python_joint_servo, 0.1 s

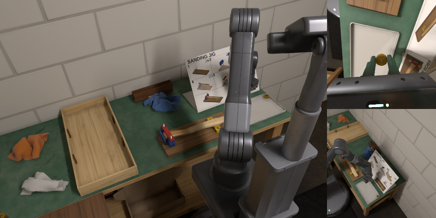R joints 32 44 89 0 46 -140, 446 -314 110, 0 -1 -100, 95 31 0, 29. Torso joints 492. Base. Camera -489 429 1050, 72 -22 -66, -36 -93 -7
arm.servo_j([0.552, 0.770, 1.555, -0.002, 0.810, -2.442])
arm.gripper.move(0.029)
torso.move(0.492)
base.move(0.000, 0.000, 0.000)

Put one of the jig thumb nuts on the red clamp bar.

arm.servo_j([0.419, 0.701, 1.701, -0.005, 0.735, -2.543])
arm.gripper.move(0.000)
